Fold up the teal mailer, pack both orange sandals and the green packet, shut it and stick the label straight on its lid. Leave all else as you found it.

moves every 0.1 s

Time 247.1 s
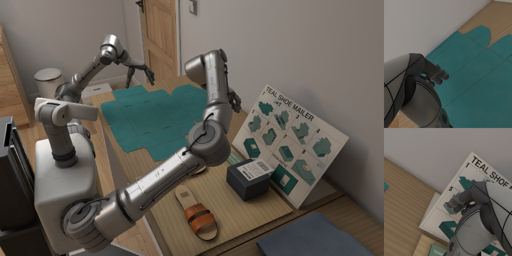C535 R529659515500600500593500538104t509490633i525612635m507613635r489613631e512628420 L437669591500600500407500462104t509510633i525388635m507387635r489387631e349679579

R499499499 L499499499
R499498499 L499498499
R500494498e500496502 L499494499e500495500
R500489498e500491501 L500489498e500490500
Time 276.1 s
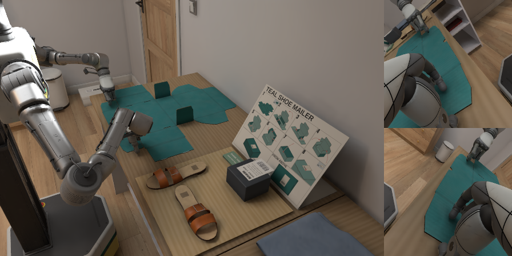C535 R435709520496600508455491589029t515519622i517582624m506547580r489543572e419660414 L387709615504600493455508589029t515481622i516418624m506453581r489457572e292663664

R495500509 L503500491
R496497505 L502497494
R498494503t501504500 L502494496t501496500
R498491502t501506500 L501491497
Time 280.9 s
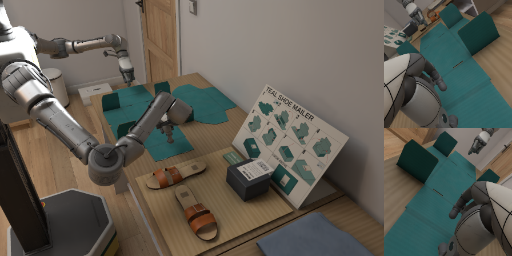C535 R473696518496600508455491589029t514519623i517582624m506547580r489543572e435652425 L408697647504600492455509589029t514481623i516418624m506453581r489457572e311654671

R521513471 L489513534
R513517481 L493517522
R507519490 L496519512
R502516496 L498517504
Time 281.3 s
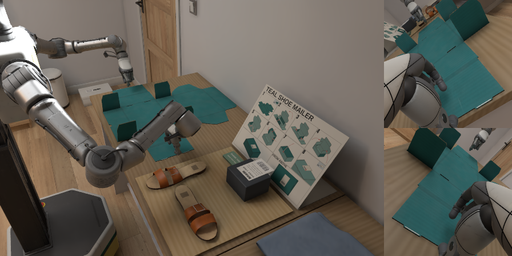C535 R480703509496600508455491589029t514519623i517582624m506547580r489543572e433653424 L405703657504600492455509589029t514481623i516418624m506453581r489457572e309655670

R500512499 L499512500
L499505499
hold
hold
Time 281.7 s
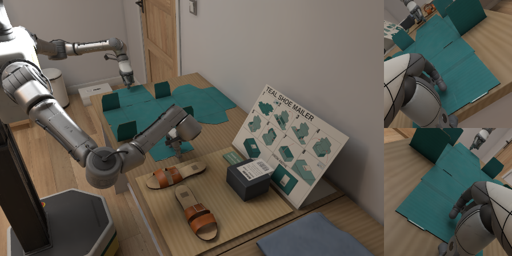C535 R480707509496600508455491589029t514519623i517582624m506547580r489543572e433654425 L405707658504600492455509589029t514481623i516418624m506453581r489457572e309656670

R499504501 L502503496
R499507502 L504506492
R498506503 L504506493
R496503505 L502503496
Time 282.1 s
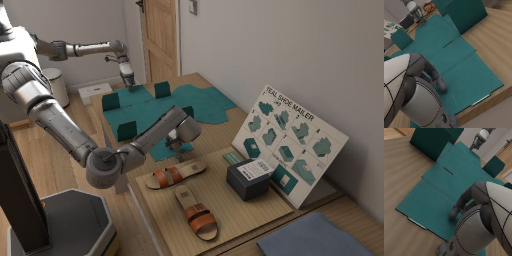C535 R480709509496600508455491589029t515519623i517582624m506547580r489543572e433655426 L406709656504600492455508589029t514481623i516418624m506453581r489457572e310658669

R495501506 L500501497t500499500
R495501507t500501500 L501501496
R496501506 L502501494
R497500505 L502501493t501496500
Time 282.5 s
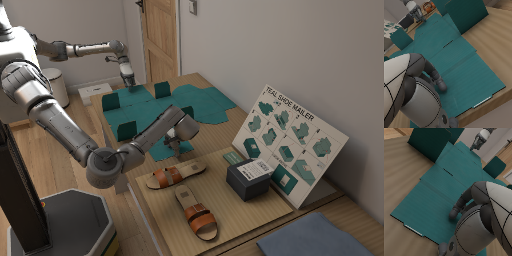C535 R478709512496600507455492589029t515519622i517582624m506547580r489543572e433656427 L406709655504600493455508589032t514484622i516418624m506453581r489457572e311658669

R498497503 L502498495t501493500
R499494502 L501495496
R499489501t501503500 L500490497t501491499
R497485501t501505499 L500485497t502491499
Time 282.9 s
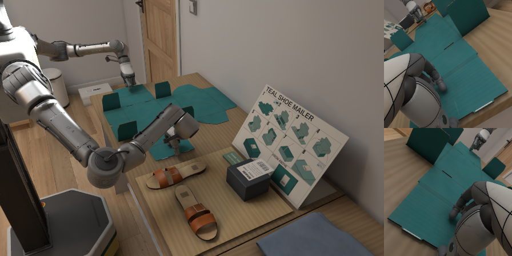C535 R478707513496600507455492589033t514516623i517582624m506547580r489543572e433655426 L407707654503600493455508589033t514484623i516418624m506453581r489457572e311657669

R496482503t501507499 L500482496t502490498
R496479505 L501480493
R495477509t502509499 L503478490t502490498
R494477511t502511499 L505477488t502489498
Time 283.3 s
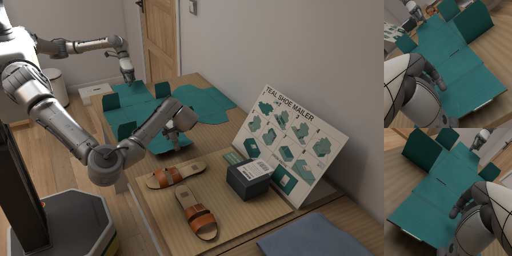C535 R477699515496600507456492589034t514514623i517582624m506547580r489543572e435652426 L408699652504600493455508589031t514483622i516418624m506453581r489457572e311654671

R492478514t502512498 L507478485
R490480517t502513498 L508480482t502489499
R489483521502500501500t503514498 L510483479498501499500t502488499
R487487524 L511487476497501499500
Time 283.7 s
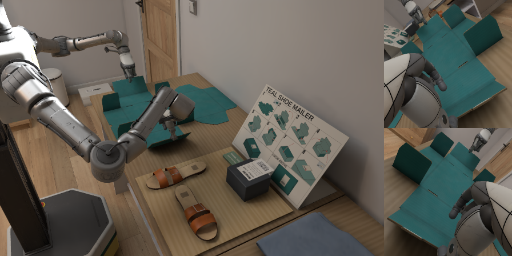C535 R474690521497600508456492589033t514515622i517582624m506547580r489543572e437650428 L411690646504600493455508589031t514482621i516418624m506453581r489457572e315652672

R484491528503499502500t503515499 L513491471497501499500t502488499
R483496531503499503500 L515496468496501499500t502488500
R482503531503500503500t502512501 L515503467496500499500
R484507527504500502500t501505502 L512508470497500499500t500497503
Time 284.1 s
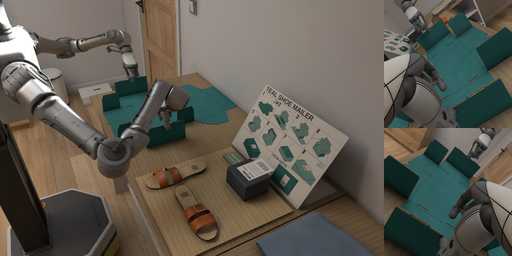C535 R468687533494599510455489589020t516528620i517582624m506547580r489543572e440653434 L418687634505599489455512589020t516472620i516418624m506453581r489457572e321655670

R489502517t500501501 L507503481498500498500t500500502
R495500505t500498501 L500499494t499502501
R506499484500500500500t499496501 L490499515500500500500t499503501
R516500466498500499500t499495501 L482501533501500501500t499504500
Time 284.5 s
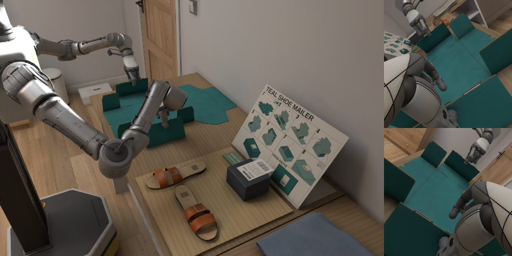C535 R466688537494599512455486588021t516528622i517582624m506547581r489543572e440654434 L419688630506599488456514589022t516473622i516418624m506453581r489457572e321656669

R520510458497500498500t499495500 L479510541503500501500t499504500
R520519458497500498500t499496500 L478518541504500502500t499504500
R517513463t500496500 L481513535t499504500
R514499472 L486499528
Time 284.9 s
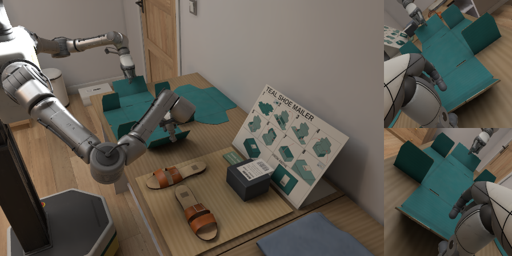C535 R475693519496600509455490589026t515522622i517582624m506547580r489543572e436651426 L410693647504600492455509589027t515478623i516418624m506453581r489457572e313653671

R508481483498500500500 L491480517t500501500
R502466494498500499500 L496467505502500501500
R494465509496500498500 L504465489504500502500
R488472521495500498500 L510472477505500503500
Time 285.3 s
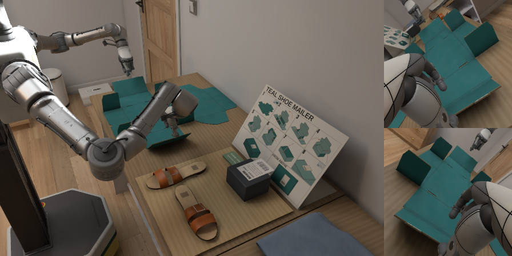C535 R477684514497600507455492589028t515520622i517582624m506547580r489543572e438645425 L408684653503600494455507589028t515480622i516418624m506453581r489457572e313647674

R488480524495500498500 L512480476505500502500
R490486520496500498500 L510486481503500502500
R493493511 L505492489
L500497495500500500500
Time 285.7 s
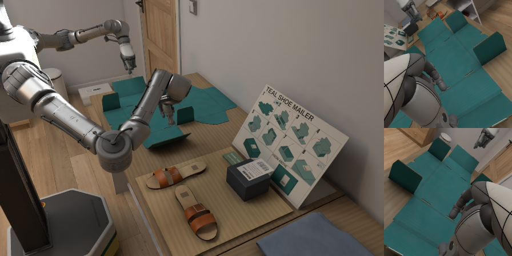C535 R473676523500600500455500589028t515520622i517582624m506547580r489543572e442642430 L412676644499600500455500589028t515480622i516418624m506453581r489457572e319644674

R498499499
hold
hold
hold
hold
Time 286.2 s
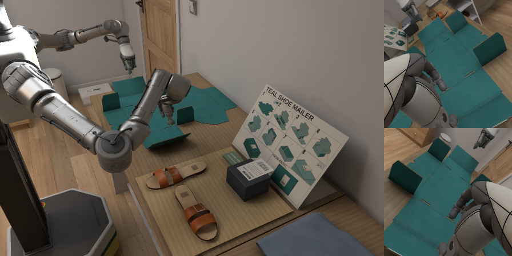C535 R473676523500600500455500589028t515520622i517582624m506547581r489543572e442642429 L412676644500600499455500589028t515480622i516418624m506453581r489457572e319644674

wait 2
Lt500501500i500499501
R500500499 Lt499505506i501492507m500499512r500501505
Lt496516511i503481511m499490533r499499525
Lt495525510i505475509m499460550r498471553
R499499500 Lt496522504i506480503m500444541r498441553
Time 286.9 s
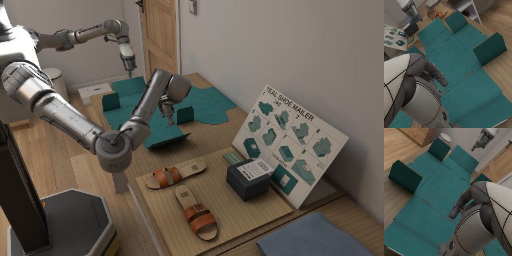C535 R473677523500600500455500589028t515520622i517582624m506547581r489543572e442642429 L412677644500600499455500589059t511495633i519398635m505443615r488455600e319644674

Lt498513500i504492501m501453520r500440532
Lt499506499i504496499m501473502r501461507
Lt499504500i502498500m501485500r501480499
Lt500502500r501489499
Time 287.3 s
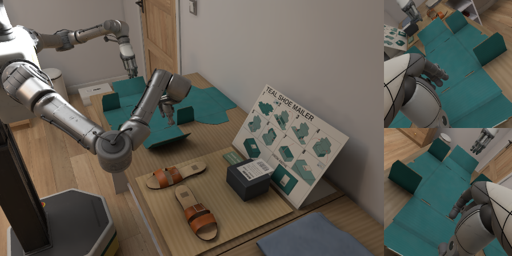C535 R473677523500600500455500589028t515520622i517582624m506547581r489543572e442642430 L412676644500600499455500589103t509509633i524388635m506392635r488393632e319644674

hold
Lm500499500
Ri500501501
Rt499495506i500508507m500501512r500499505
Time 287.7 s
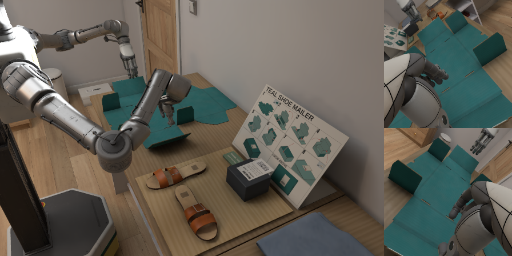C535 R473677523500600500455500589029t515520622i517582624m506547580r489543572e442642430 L412676644500600499455500589104t509510633i524387635m507387636r489387632e319644674

Rt496485511i503519511m499510533r499501526
Rt495475510i504525509m499540550r498529553
Rt496477505i506520504m500556542r498559553
Ri502511500m501548520r500559532
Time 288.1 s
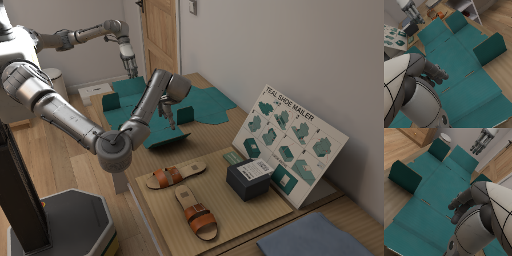C535 R473677523500600500455500589091t509494634i522611635m506591635r487582631e442642430 L412676644500600499455500589104t509510633i524387635m507387636r489387632e319644674

Rt499494499i504503500m501527503r501539507
Rt500497499m501515499r501520498
Ri503500500
Rm500505500
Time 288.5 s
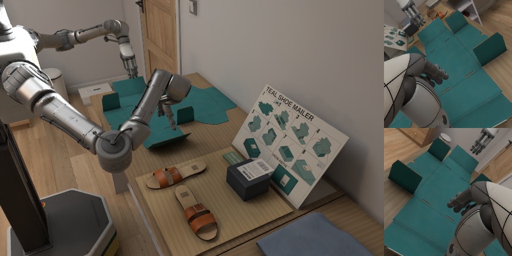C535 R473677523500600500455500589104t509490633i525612635m507612635r488612631e442642430 L412676644500600499455500589104t509510633i524387635m507387636r489387632e319644674

R495499504t501505501i500497500m500493500r500495500 L501499499t501495501i500504501m500503500r500504500
R487499511500500499500t501509501i500493501m500489500r500491500 L505499498t501491501i500508501m500507500r500507500
R478499520501500498500t502512501i500491500m500488500r500488500 L509500496t502489501i500510501m500510500r500510500
R470499529501500498500t502511500i500490500m500490500r500489500 L513500495t502490500i501510500m500511500r500510500
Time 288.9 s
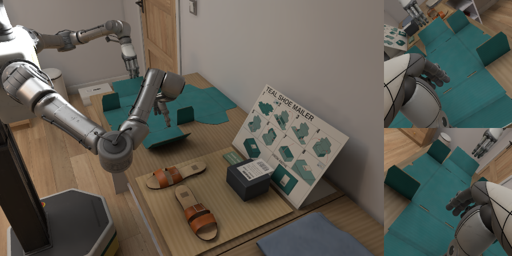C535 R467676529502600501455500589085t510500634i525603636m507601635r488601631e442644431 L415677643499600499455500589087t510500634i524397636m507396636r489396632e322645674

R464499535502500498500t502510500i500490500m500490500r500489500 L517499495t502491500i501510500m500511500r500511500
R461499537502500497500t502510500i500490500m500489500r500489500 L520499493t502491500i500509500m500511500r500511500
R461499537502500497500t502510500i500489500m500489500r500489500 L522500492t502490500i500509500m500511500r500511500
R461499537502500498500t502511500i500489500m500489500r500489500 L524499491t502490500i500509500m500511500r500510500
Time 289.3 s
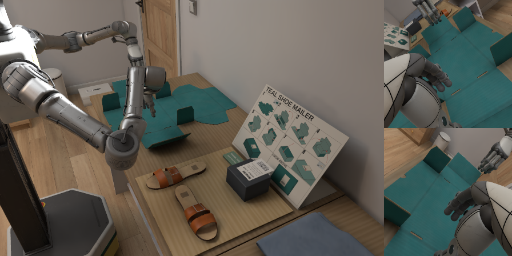C535 R451676546506600502455501589060t512513634i525590635m507587635r488587631e445649440 L425677640499600499455500589063t512488634i525409636m507410636r489409632e331646672

R461498537502500498500t502510500i500489500m500489500r500489500 L525499491t502491500i500509500m500511500r500511500
R461499537502500497500t502509500i500489500m500495500r500495500 L525499491t501491500i500510500m500511500r500511500
R461499538502500497500t500502500i500495500m500495500r500496500 L525500491t501493500i500505500m500505500r500505500
R461499537502500498500t500502500i500496500m500498500 L525500491t500498500i500506500m500504500r500504500
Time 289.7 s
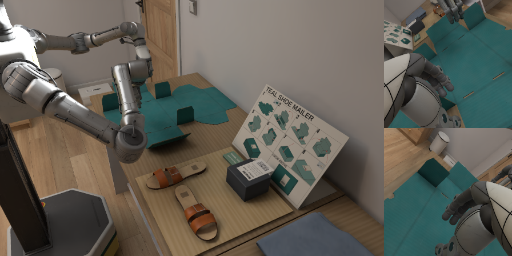C535 R434676562510599504456501590041t514521634i525579636m506579635r488579631e448656455 L436677636499600499455500589042t514478634i525419636m507421636r489420632e342647669

R461499537502499498500t500501500m500499500 L525500491t500497500
R461499537502499497500t501512498i500492499m500497499 L525499491t500495499i500506499m500503499
R461498537502500497500t500502500i500499500m500499500 L525499491t500499500i500501500m500501500
R461499537502500497500i500501500e493514550 L525499491501500499500t500499500
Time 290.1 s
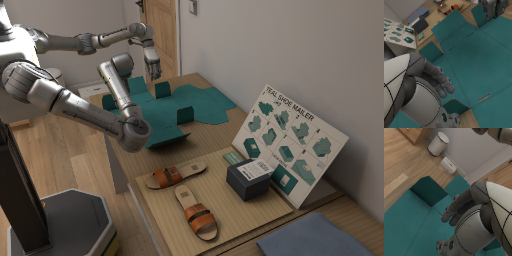C535 R418676579514599506455501589032t515527633i525575635m506577635r488578631e448661476 L447677633499600499455500589036t514475634i525423636m507423635r489422632e353646664

R461499537502500497500e489514551 L523502491t500501500i500499500m500499500
R461499537503500498500i500502500m500501500 L520507492
R462502535502500498500 L515510495
R465507533502500497500 L508513496
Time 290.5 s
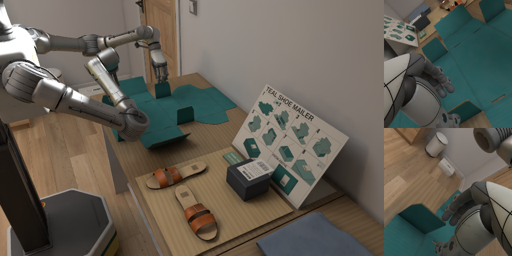C535 R402677595517598508455501590037t514524634i525578635m506578635r488578631e443665498 L455681630500600500455500589037t514476634i525423636m507422635r489422632e362646659

R473513524 L503513497
R486519512 L500511498
R496518502 L500506498
L500502498
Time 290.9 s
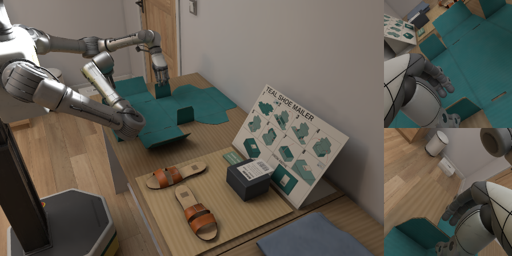C535 R397684600518598509455500590038t514524634i525578635m507578635r488578631e437669505 L456685630500600500455500589037t514476634i525423636m507422635r489422632e362648658

hold
hold
hold
hold
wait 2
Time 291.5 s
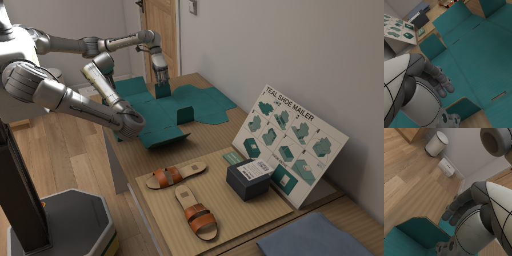C535 R397684600518598509455500590038t514524634i525578635m507578635r488578631e437670504 L456686630500600500455500589037t514476634i525423636m507422635r489422632e362648658

L499498498
hold
hold
hold
R500506498 L500506498
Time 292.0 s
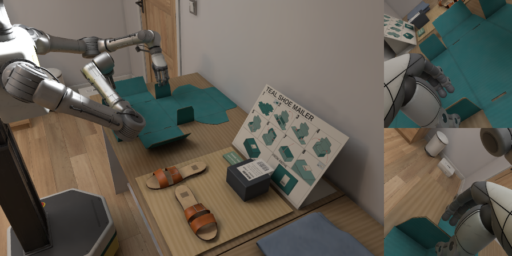C535 R397684600518598509455500590038t514524634i525578635m507578635r488578631e437670504 L456685630500600500455500589037t514476634i525423636m507422635r489422632e362648658

R500513498 L500513498
R500516499 L500517498
R499517499 L499516499
R500515498 L499515499
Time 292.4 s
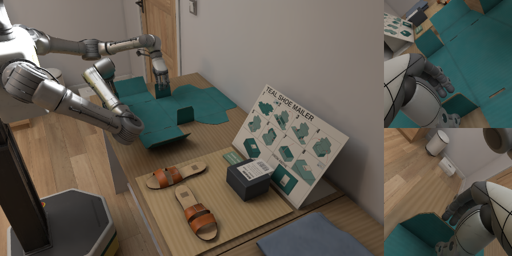C535 R397690600518598509455500590038t514524634i525578635m507578635r488578631e435673502 L456692630500600500455500589037t514476634i525423636m507422635r489422632e361651657

R500511498 L499511498
R499506499 L499505498
L499501499
hold
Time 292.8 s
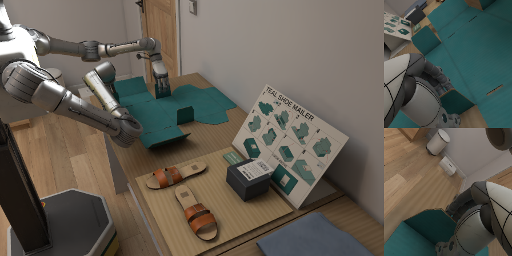C535 R397694600518598509455500590038t514524634i525578635m507578635r488578631e435675500 L456695630500600500455500589037t514476634i525423636m507422635r489422632e361653656

Rt500502500i500499500m500499500r500498500 Lt500499500i500502500m500501500r500503500
Rt501505500i500495500m500495500r500495500 Lt501496500i500505500m500505500r500506500
Li500505500
Rt501504500i500495500m500495500r500495500 Lt501496500i500505500m500505500r500506500
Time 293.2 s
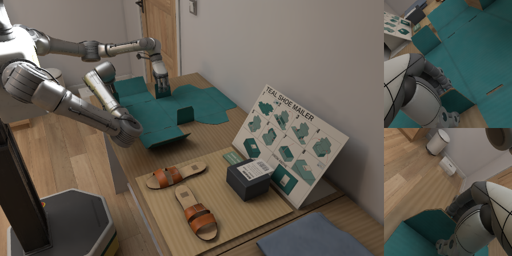C535 R397694600518598509455500590029t515528634i525573635m506573635r488574631e435675500 L456695630500600500455500589029t515472634i525428636m507427635r489427632e361653656

Rt501503500i500495500m500495500r500495500 Lt500497500i500506500m500505500r500506500
Rt501503500i500495500m500495500r500495500 Lt500497500i500505500m500505500r500506500
Rt501503500i500495500m500495500r500495500 Lt500497500i500506500m500505500r499506500
Rt501503500i500495500m500495500r500495500 Lt501497500i500506500m500505500r499506500
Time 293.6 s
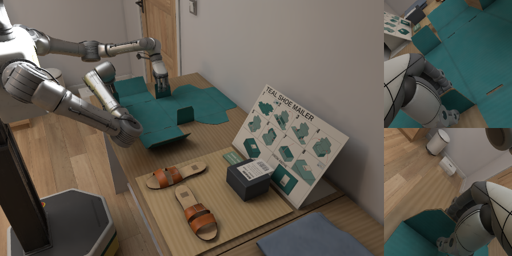C535 R397694600518598509455500590020t515532634i525567635m506567635r488568631e435675500 L456695630500600500455500589020t515469634i525434636m507433635r489435632e361653656

Rt501503500i500495500m500495500r500495500 Lt501497500i500506500m500505500r500506500
Rt501504500i500495500m500495500r500495500 Lt501496500i500506499m500505500r500506499
Ri500495500m500495500r500495500 Li500506499m500505500r500506499
Rt501504500i500495500m500495500r500495500 Lt501496500i500505500m500505500r500505500
